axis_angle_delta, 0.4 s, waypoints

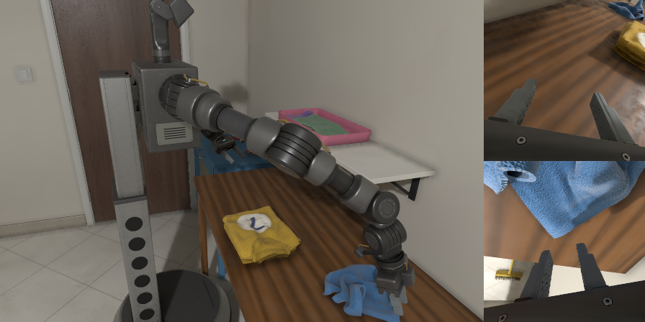R 486 -761 60, 26 -22 -94, 85 51 11, 32. L 383 135 139, 43 -75 -50, -87 -50 -1, 70. Base. Camera -117 -1168 699, 35 86 -38, 93 -37 1

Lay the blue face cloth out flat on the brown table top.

right position: 0.0 0.4 -3.0; rotation: 0.02 -0.24 -0.97 0.5
left position: 0.0 0.0 0.0
base: 0.0 0.0 0.0
